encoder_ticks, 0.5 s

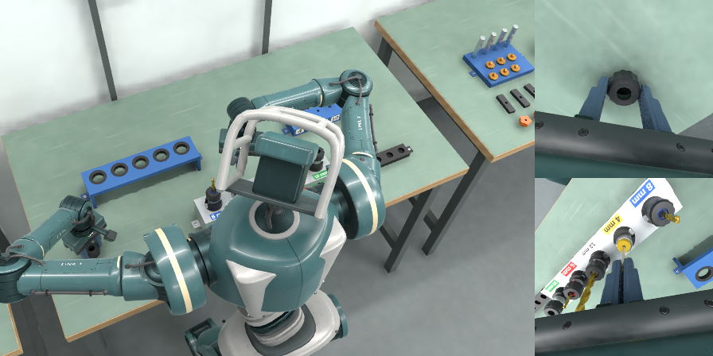R joints 92 32 -85 122 -85 95 -60, 343 -79 1021, 0 0 -100, 50 87 0, 3. L joints 90 69 -122 108 -101 60 -108, 380 353 819, 0 0 -100, -50 87 0, 40. Torso joints 414. Base. Camera -484 335 2307, 49 -29 -82, -44 -89 6
3099,2413,1086,3432,1084,3127,1361,3,3073,2835,665,3282,903,2735,817,40,414,0,0,2048

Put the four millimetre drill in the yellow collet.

3081,2417,1071,3436,1058,3114,1358,0,3072,2834,664,3281,903,2734,817,31,414,0,0,2048
